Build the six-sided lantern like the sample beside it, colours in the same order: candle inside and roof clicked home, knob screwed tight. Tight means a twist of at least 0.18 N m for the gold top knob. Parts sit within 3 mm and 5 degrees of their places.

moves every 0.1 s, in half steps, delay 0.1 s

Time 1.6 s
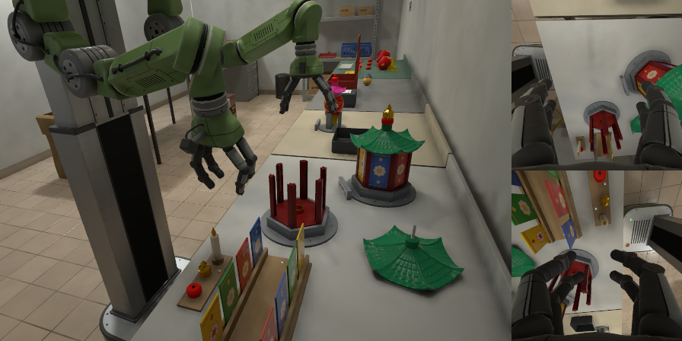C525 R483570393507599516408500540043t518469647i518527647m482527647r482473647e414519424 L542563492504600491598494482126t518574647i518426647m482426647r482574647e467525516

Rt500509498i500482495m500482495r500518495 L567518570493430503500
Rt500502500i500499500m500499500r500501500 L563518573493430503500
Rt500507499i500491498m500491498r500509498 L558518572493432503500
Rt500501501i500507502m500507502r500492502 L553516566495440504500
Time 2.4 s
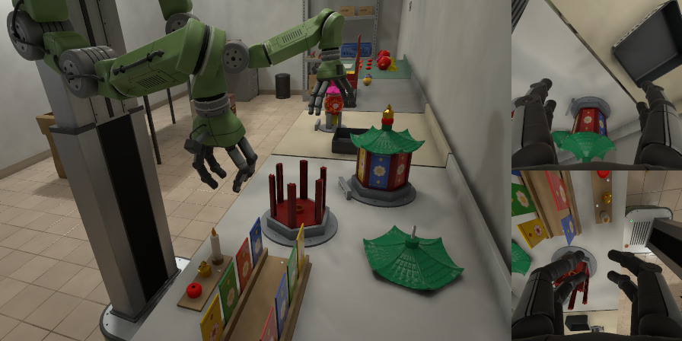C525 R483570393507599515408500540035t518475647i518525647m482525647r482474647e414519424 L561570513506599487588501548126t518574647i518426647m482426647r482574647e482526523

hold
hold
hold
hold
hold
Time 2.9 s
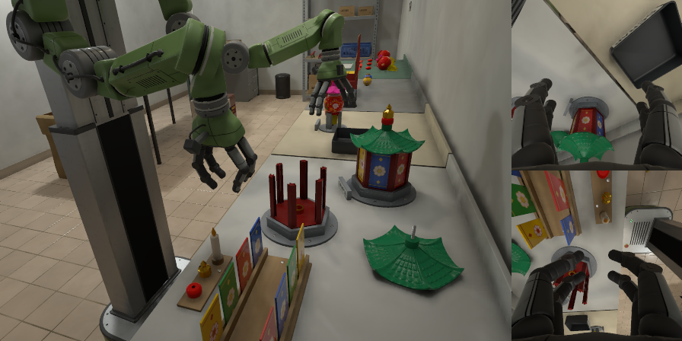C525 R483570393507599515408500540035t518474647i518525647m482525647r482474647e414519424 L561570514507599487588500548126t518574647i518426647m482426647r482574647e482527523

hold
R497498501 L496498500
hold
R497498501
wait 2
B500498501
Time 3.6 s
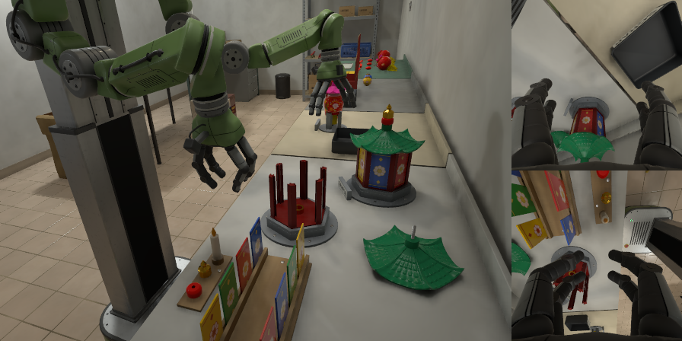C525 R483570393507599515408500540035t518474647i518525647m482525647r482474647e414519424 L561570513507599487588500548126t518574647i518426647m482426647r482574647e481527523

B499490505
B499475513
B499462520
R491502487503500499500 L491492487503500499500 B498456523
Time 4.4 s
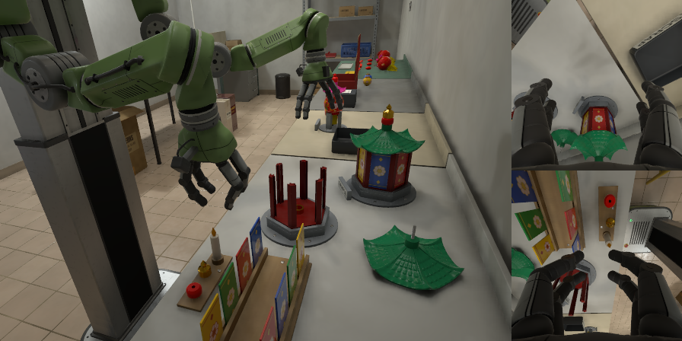C525 R480571377506598518405500532035t518474647i518525647m482525647r482474647e410519404 L548569504508599490584499555126t518574647i518426647m482426647r482574647e469526509

hold
hold
hold
hold
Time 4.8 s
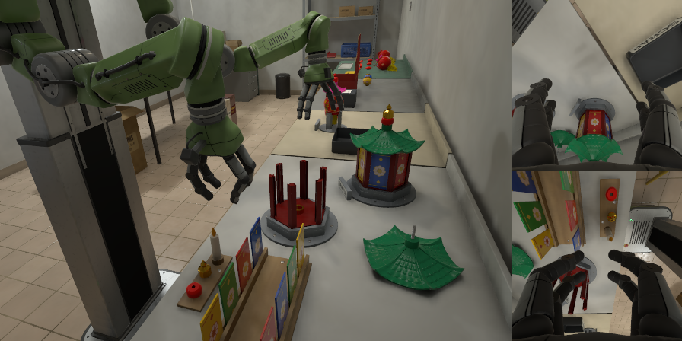C525 R482570382505599516405500532035t518474647i518525647m482525647r482474647e410519405 L549571508507599488584501555126t518574647i518426647m482426647r482574647e469526510

hold
R496500495
hold
hold
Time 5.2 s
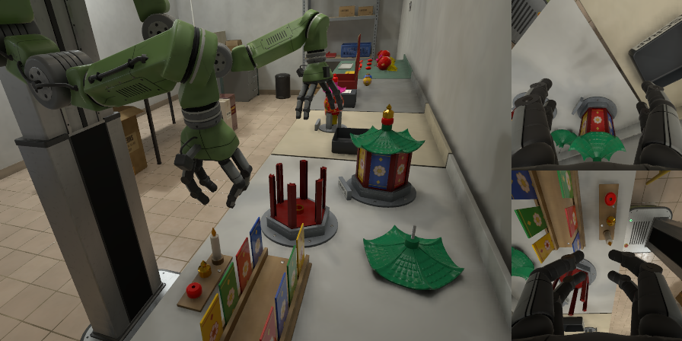C525 R481570380505598517405500532035t518474647i518525647m482525647r482474647e410519405 L549570506507599489584500555126t518574647i518426647m482426647r482574647e469526509

R495504511504494500500
R487514513511488498500
R479532515518480497500
R471550520525472497500
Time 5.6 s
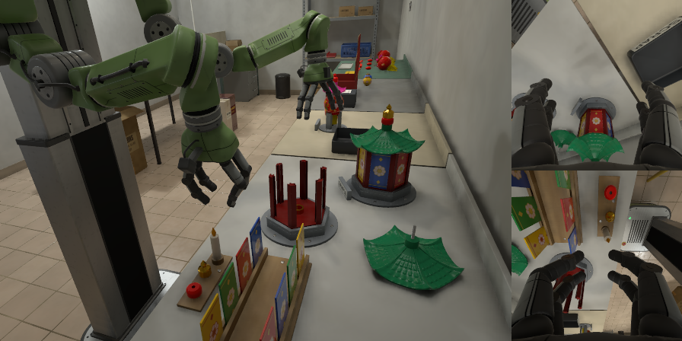C525 R479574383504597524403498524035t518474647i518525647m482525647r482474647e409519405 L549570507507599488584500555126t518574647i518426647m482426647r482574647e469526510

R471556524529470495500
R472554525528472494500
R482542517518480495500
R490528508508490495500
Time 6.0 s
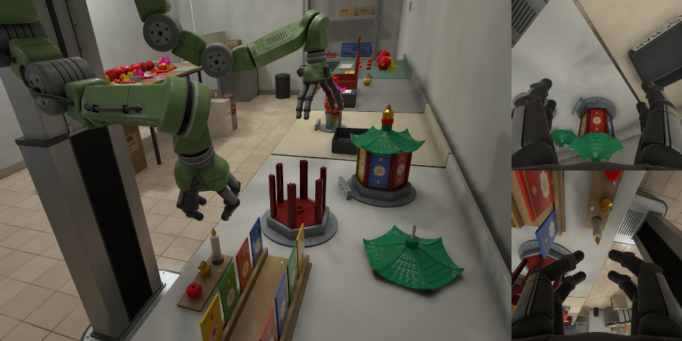C525 R474586388501590543400499503035t518474647i518525647m482525647r482474647e409522404 L549570506507599489584500555126t518574647i518426647m482426647r482574647e469526510

R495516504
R497510501
R497504501500500500500
R497502501
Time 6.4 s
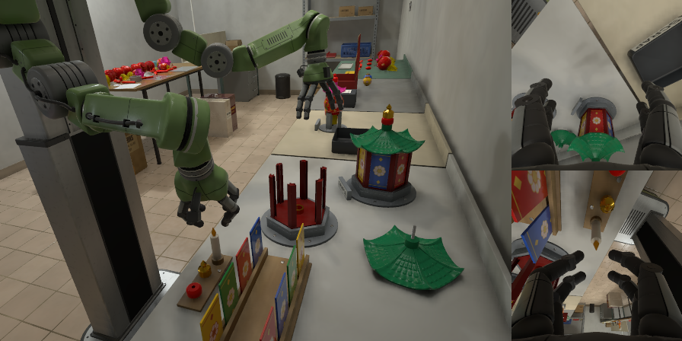C525 R474588389501590543400500502035t518474647i518525647m482525647r482474647e409523404 L549570507507599489584500555126t518574647i518426647m482426647r482574647e469526510

hold
hold
hold
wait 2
R500520504
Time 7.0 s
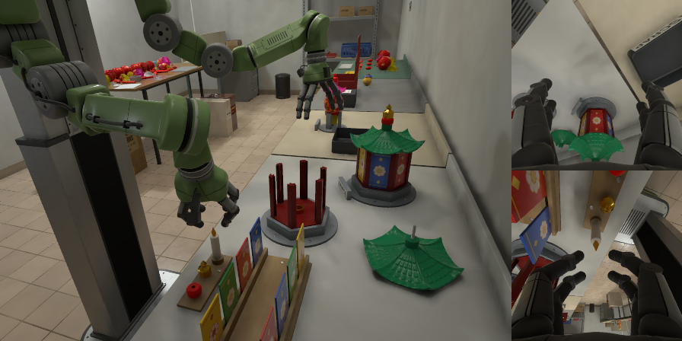C525 R474588389501590543400500502035t518474647i518525647m482525647r482474647e409523404 L549570507507599489584500555126t518574647i518426647m482426647r482574647e469526510

R500540507
R501546506
R499540502
R497524501
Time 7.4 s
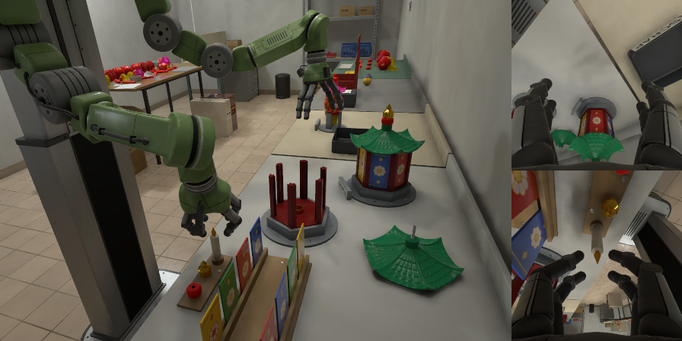C525 R474597390501590544400500502035t518474647i518525647m482525647r482474647e410527403 L549570507507599489584500555126t518574647i518426647m482426647r482574647e469526510

R497508501
hold
hold
hold
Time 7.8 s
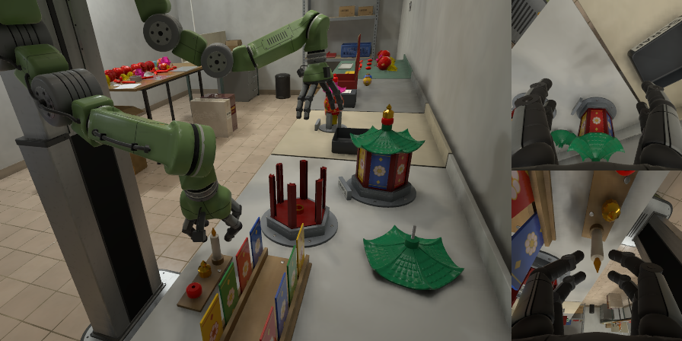C525 R474598390501590543400500502035t518474647i518525647m482525647r482474647e409527403 L549570507507599489584500555126t518574647i518426647m482426647r482574647e469526510

hold
R498498496
hold
hold
hold
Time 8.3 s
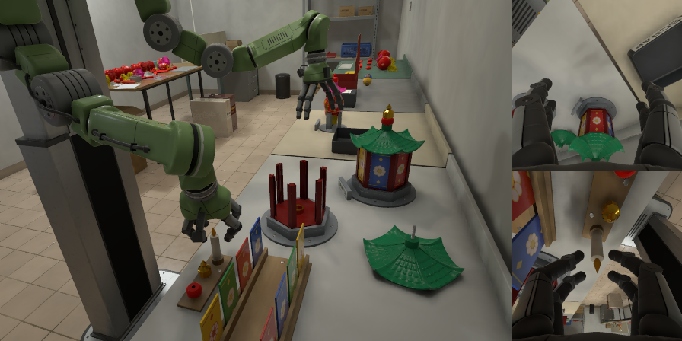C525 R474598389501590543400500502035t518474647i518525647m482525647r482474647e410527403 L549570507507599489584500555126t518574647i518426647m482426647r482574647e469526510

Rt500513500i500488500m500489501r500511501
R499500502
Rm500488500r500512500
Rm500491499r500510499
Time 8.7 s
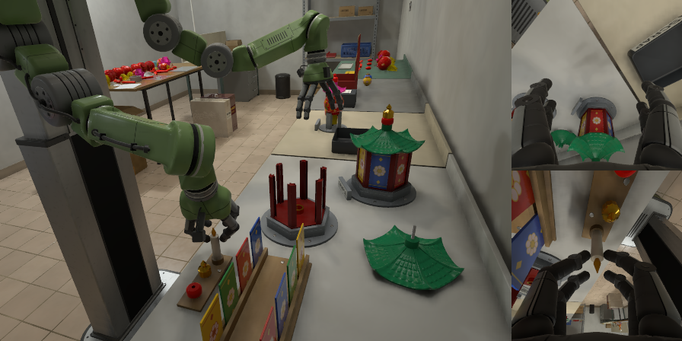C525 R474598389501590543400500502015t518486647i518516647m482516648r482484648e410527403 L549570507507599489584500555126t518574647i518426647m482426647r482574647e469526510

Rt500503500i500494499
Rt500504499i500492498
Rt500505499i500490498
Rt500506498i500488497
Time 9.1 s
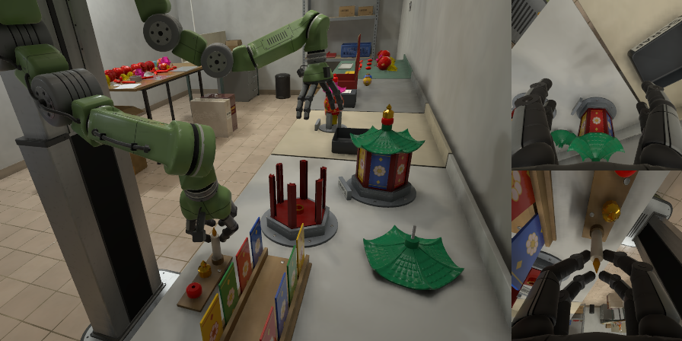C525 R474598389501590543400500502013t518486648i518514648m482510647r482490647e410527403 L549570507507599489584500555126t518574647i518426647m482426647r482574647e469526510

Rt500507497i500487495
Rt500508496i500487494
hold
hold
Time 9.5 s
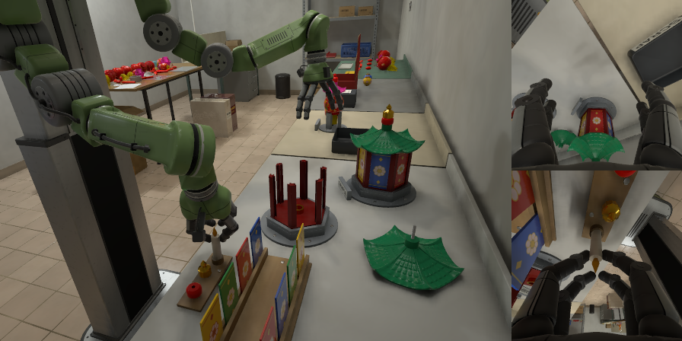C525 R474598389501590543400500502012t518485647i518513647m482510647r482490647e410527403 L549570507507599489584500555126t518574647i518426647m482426647r482574647e469526510

R499476502500506500500
R503452502502514501500
R522438514502534501500
R542434527501556503500
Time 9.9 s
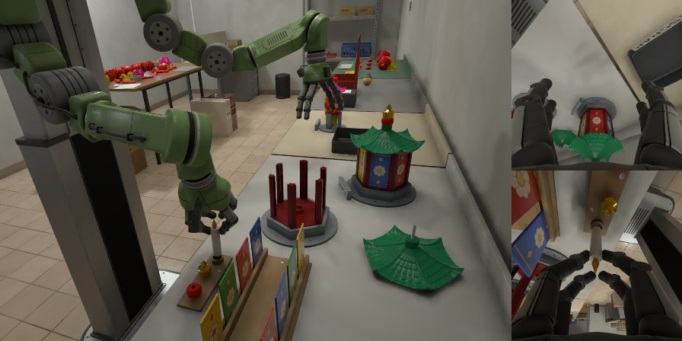C525 R477590391506590543401500515012t518485647i518513647m482510647r482491647e408526405 L549570506507599489584500555126t518574647i518426647m482426647r482574647e469526510

R556434535500568504500
R564434538501572506500
R568434538501572506500
R568436538500574504500
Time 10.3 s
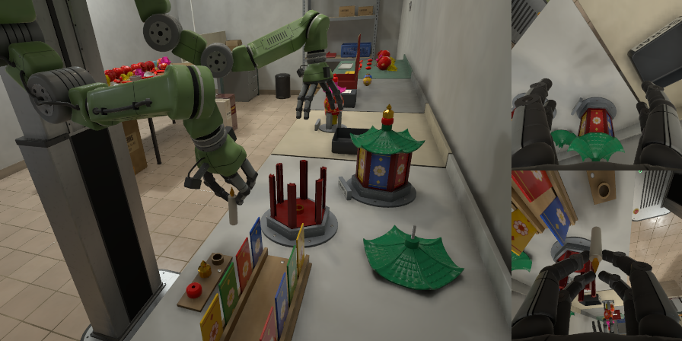C525 R491576398523591535422496562012t518485647i518513647m482510647r482491647e406527408 L549570507507599489584500555126t518574647i518426647m482426647r482574647e469526509

R569436541498574503500
R569440541498574503500
R573444541500572504500
R577456544500572504500
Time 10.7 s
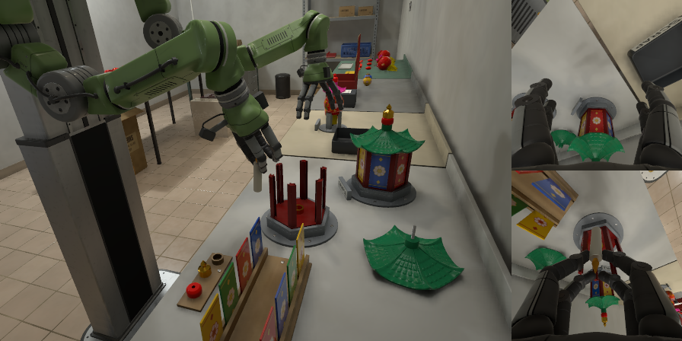C525 R507563407534592517465496594012t518485647i518513647m482510647r482491647e412526410 L549570507507599489584500555126t518574647i518426647m482426647r482574647e469526509

R577482544497570505500
R572514543497568505500
R560548536495568504500
R543576525495564504500
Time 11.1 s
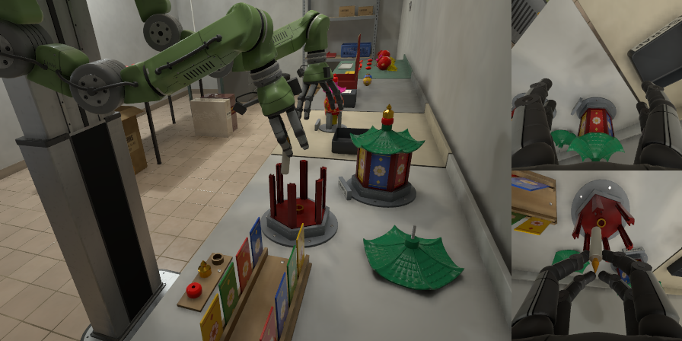C525 R523565415534594496516499599012t518485647i518513647m482510647r482491647e426525415 L549570507507599489584500555126t518574647i518426647m482426647r482574647e469526509

R520590513498540503500
R505590503500514500500
R495570497
R493546496
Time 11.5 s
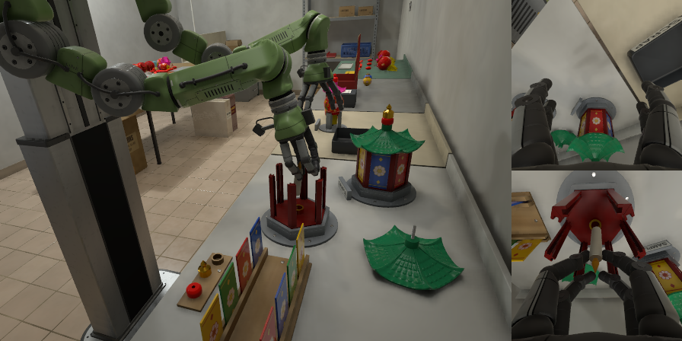C525 R526583417531594489533500594012t518485647i518513647m482510647r482491647e429528417 L549570507507599488584500555126t518574647i518426647m482426647r482574647e469527510

R493526496
R495514497
R497506498
hold
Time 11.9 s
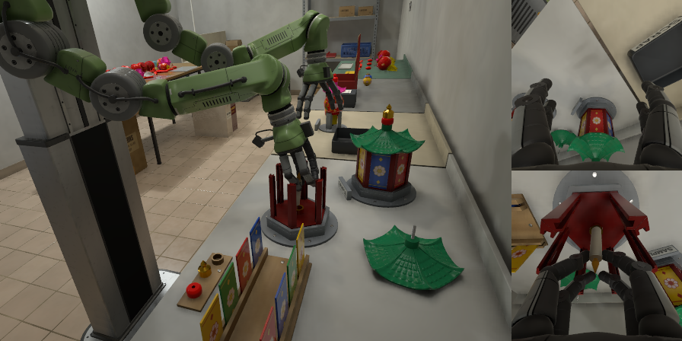C525 R526587417531594489533500594012t518485647i518513647m482510647r482491647e429529417 L549570507507599488584500555126t518574647i518426647m482426647r482574647e469526510

R498500499
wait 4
R499498497
R502498497
hold
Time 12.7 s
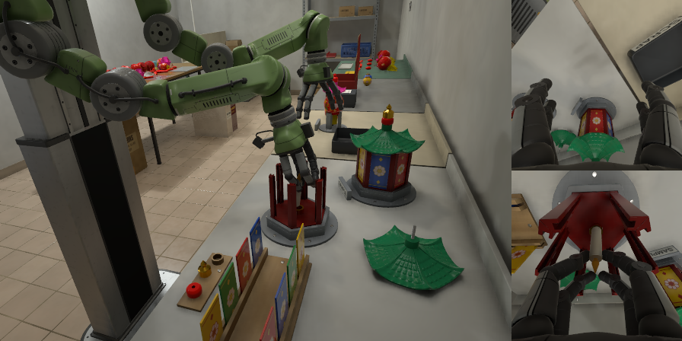C525 R526587417531594489533500594012t518485647i518513647m482510647r482491647e429529417 L549570507507599488584500555126t518574647i518426647m482426647r482574647e469526510

R498500499
R501504498
R501506498
R502506497
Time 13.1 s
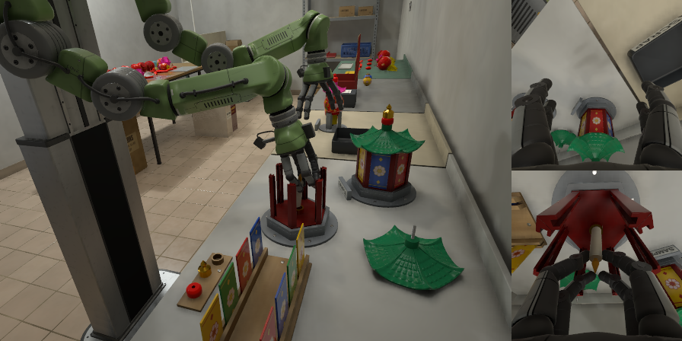C525 R527588417531594489533500594012t518485647i518513647m482510647r482491647e430529417 L549570507507599488584500555126t518574647i518426647m482426647r482574647e469526510

R501506498
R496506500499500494500
R489504502496500488500
R486502503495500485500
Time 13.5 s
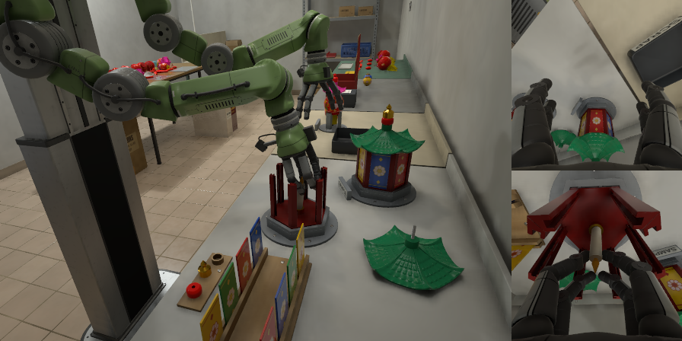C525 R527589417535593488533500595012t518485647i518513647m482510647r482491647e427531417 L549570507507599488584500555126t518574647i518426647m482426647r482574647e469526510

R486500503495500485500
hold
R496500500
hold
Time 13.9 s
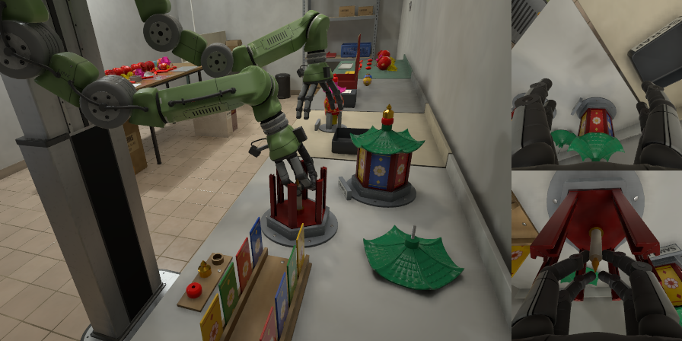C525 R525589417541590486533500595012t518485647i518513647m482510647r482491647e423533417 L549570507507599488584500555126t518574647i518426647m482426647r482574647e469526510

hold
Rt500501500i500499500m500497500r500503500
R496500500m500495500r500505500
Ri500499500m500495500
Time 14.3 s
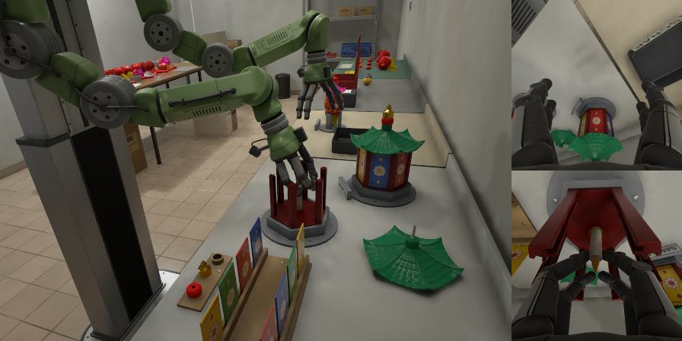C525 R525590417541590486533500595014t518485647i518514647m482508647r482493647e422533417 L549570507507599488584500555126t518574647i518426647m482426647r482574647e469526510

R498500499t500515493i500478490m500482490r500518490
R498502499t500529484i500461475m500465474r500535474
R498504499t500537475i500451460m500456459r500544459
R498506499m500457461r500543461
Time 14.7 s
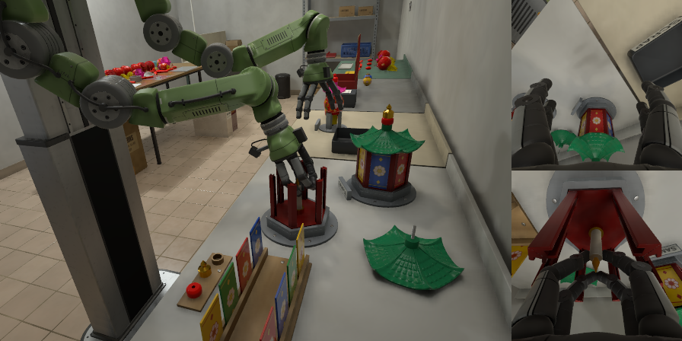C525 R525590417541590486533500595009t518487646i518512646m482505645r482495645e423533417 L549570507507599488584500555126t518574647i518426647m482426647r482574647e469526510

R498508499t500530482i500457470m500462470r500538470
R496508500t500524487i500464478m500469478r500531478
R494512498t500517492i500472485m500476485r500524485
R494516498t500521490i500467481m500471482r500528482
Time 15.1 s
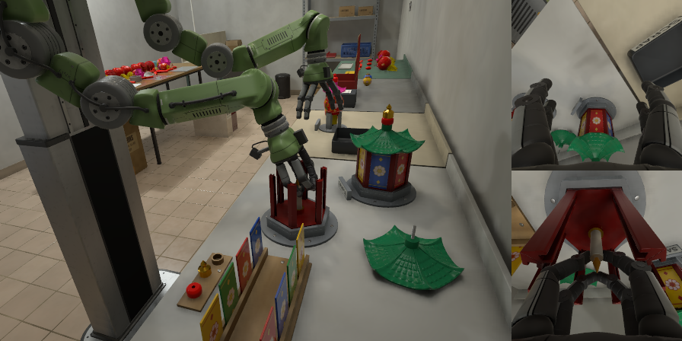C525 R526591417541590486533500595008t518488645i518512646m482505645r482495645e423533417 L549570507507599488584500555126t518574647i518426647m482426647r482574647e469526510

R494518498t500525487i500462477m500467477r500533477
R494522498t501529484i500459472m500463472r500537472
R494524498t501532481i500456467m500460467r500540467
R494528498t501535477i500453462m500457462r500543462
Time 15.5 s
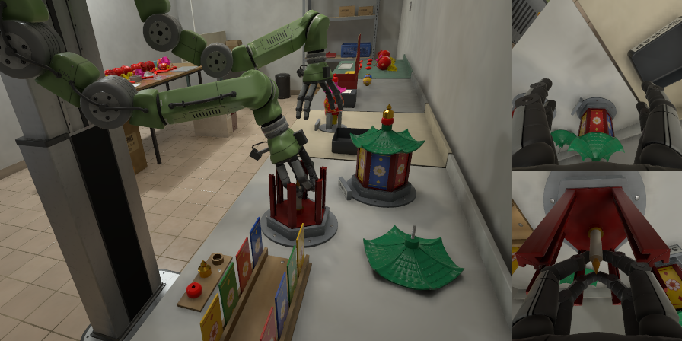C525 R526591417542590486533500595008t518488645i518511645m482505645r482496645e423533417 L549570507508599488584500555126t518574647i518426647m482426647r482574647e469526509

R491530499i500453463
R491534499
R491538499
R490540501
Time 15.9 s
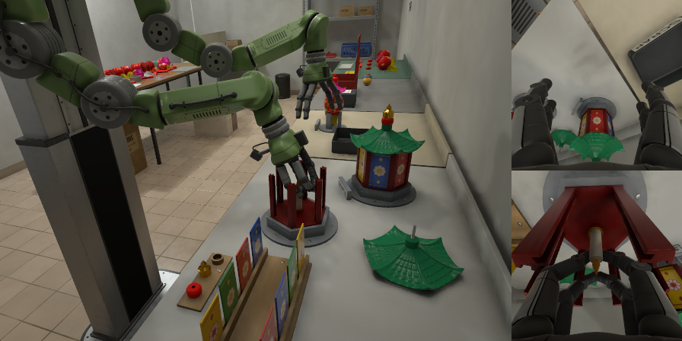C525 R526592417542590486533500595006t518489645i518511645m482505645r482496645e424533417 L548570507508599488584500555126t518574647i518426647m482426647r482574647e469526509

R497498501500500500500
Rt501527481i500461469
hold
hold
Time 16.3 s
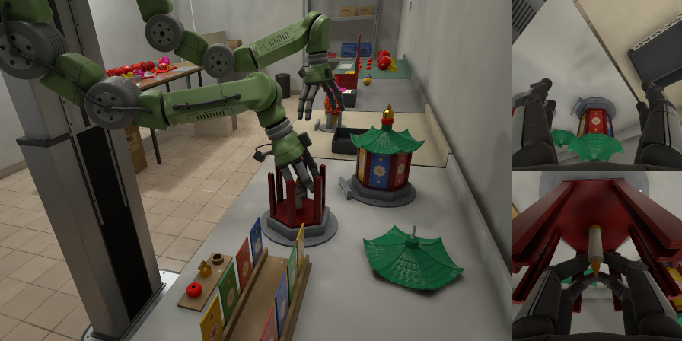C525 R528592417542590486532500595000t518495643i518504642m482504645r482496645e423534417 L550571506507599489584500555126t518574647i518426647m482426647r482574647e469527510

Rt500527481
Ri500461468
Rm500457462
R498498499500500500500
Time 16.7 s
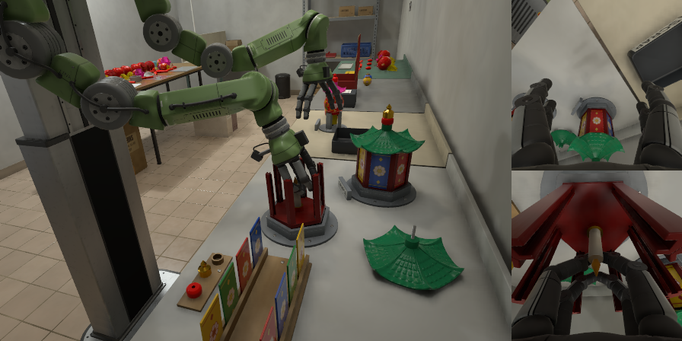C525 R527592417543589485532500595000t518495643i518504643m482504645r482496645e423534417 L549570507507599488584500555126t518574647i518426647m482426647r482574647e469526510

hold
hold
hold
hold
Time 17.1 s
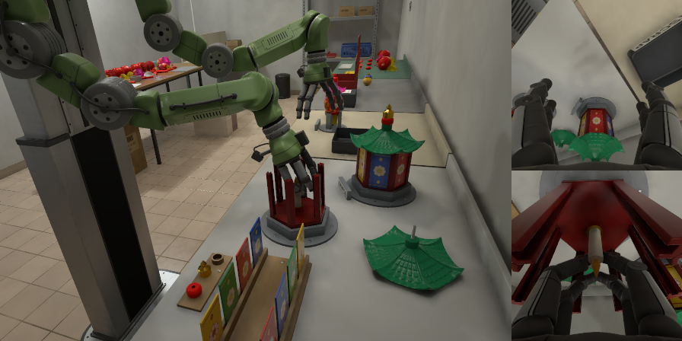C525 R527591417544589485532500595000t518495643i518504643m482504645r482496645e423534417 L549570507507599488584500555126t518574647i518426647m482426647r482574647e469526510

hold
R498498499500500500500i500462468m500458462r500542462
Rt501526481i500463468
Rt501525481m500459462r500541462
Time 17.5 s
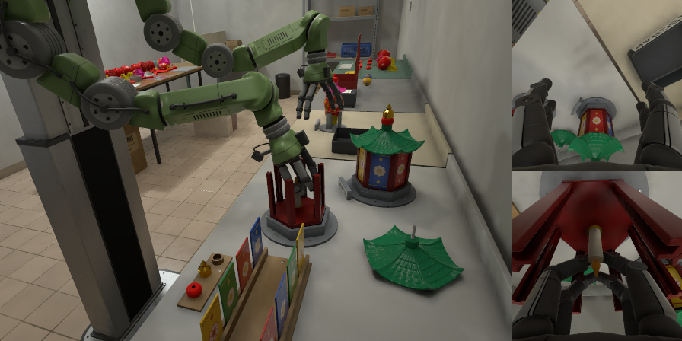C525 R527591417544589485532500595000t518495643i518504643m482504645r482496645e423534417 L549570507507599488584500555126t518574647i518426647m482426647r482574647e469526510

Ri500464469r500540463
Rt500524481i500465469m500461463r500539463
R496500500t500519485i500470475m500466470r500534470
R494502498502500504500t500503495i500490492m500487488r500513488
R491502499501500506500t500486503i500515504m500514501r500487501
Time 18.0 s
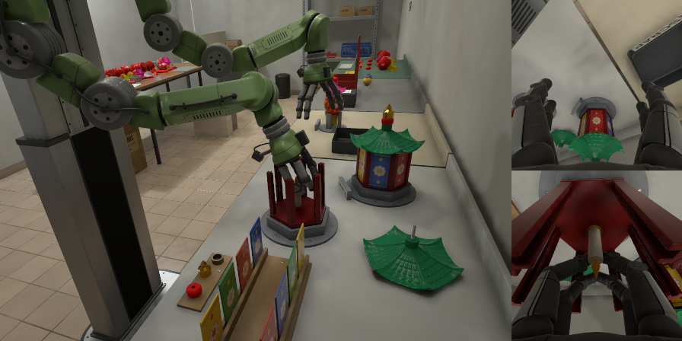C525 R527592417544589486532500595000t518493641i518504642m482504643r482495643e423534417 L549570507507599488584500555126t518574647i518426647m482426647r482574647e469526510

Rt501480505i500523506m500523504r500478504
R493500500501500503500i500524506m500525505r500476505
Ri500515503m500518504r500484503
Rt500496500i500503500m500507501r500494500
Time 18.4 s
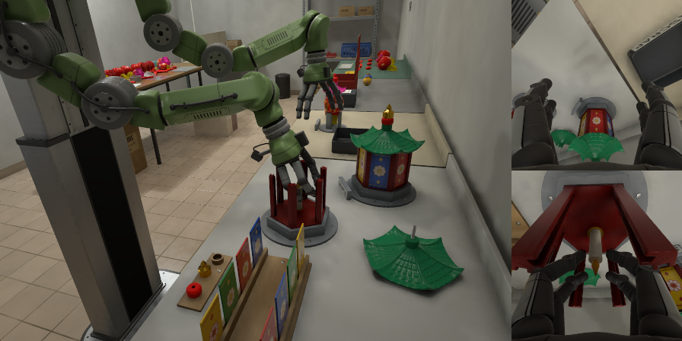C525 R526592417542590486532500595036t519474646i518526648m482525646r482474647e423534417 L549570507507599488584500555126t518574647i518426647m482426647r482574647e469526510

R499484497t500509497i500481494m500485495r500516495
R499460497t500524490i500462481m500465483r500535483
R498436499500496500500t500535481i500451467m500452468r500548469
R495422497496486502500t500523488i500468479m500468480r500532480
